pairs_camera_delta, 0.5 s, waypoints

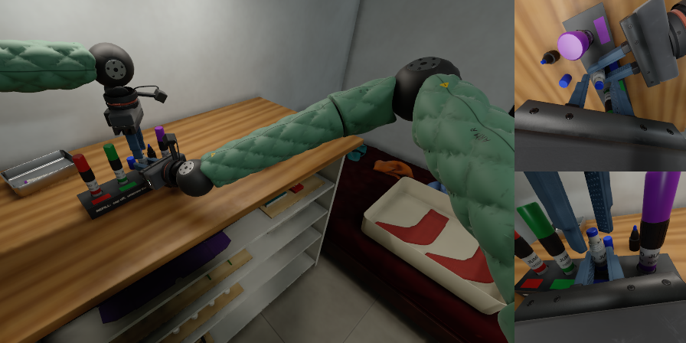R -316 -21 664, -84 -17 52, 52 -51 68, 20. L -312 -57 634, 0 81 59, 22 58 -79, 36. Base. Camera 436, 0 -80 -59

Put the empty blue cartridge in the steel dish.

R: position x=+0 y=+0 z=+0 grip=-20 | L: position x=+0 y=+1 z=+0 grip=-36 | base forward=+0 left=+0 turn_left=+0.0
